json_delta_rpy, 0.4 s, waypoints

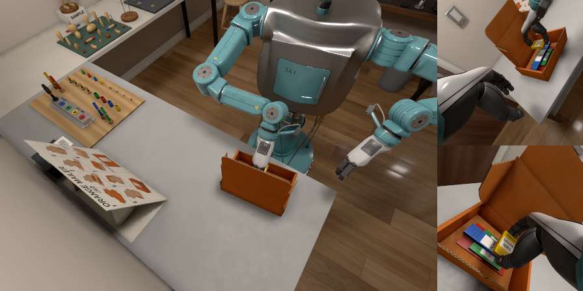R 539 -5 110, 0 -1 -100, 100 -2 0, 55, tips 15 12 124, 21 82 125, 4 83 125. L 456 247 182, 0 -1 -100, -89 45 0, 47, tips 15 -16 125, 21 -78 126, 4 -78 125. Base. Camera 932 63 853, -47 -28 -83, -45 89 -5

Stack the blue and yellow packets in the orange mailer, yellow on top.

{"right": {"position": {"x": 15.3, "y": 4.1, "z": -50.5}, "rotation": {"roll": 0.4, "pitch": -0.4, "yaw": 0.4}, "grip": 0.42, "thumb": {"thumb_x": 0.4, "thumb_y": 10.4, "thumb_z": -0.9}, "index": {"index_x": 0.1, "index_y": -7.1, "index_z": -0.3}, "middle": {"middle_x": 0.4, "middle_y": -3.1, "middle_z": -0.3}}, "left": {"position": {"x": 0.5, "y": 1.2, "z": -0.6}, "rotation": {"roll": 0.3, "pitch": 0.1, "yaw": -0.2}, "grip": 0.50, "thumb": {"thumb_x": 0.1, "thumb_y": 0.3, "thumb_z": 0.0}, "middle": {"middle_x": 0.1, "middle_y": 0.4, "middle_z": 0.1}}, "base": {"forward": 0.1, "left": 0.0, "turn_left": 0.0}}
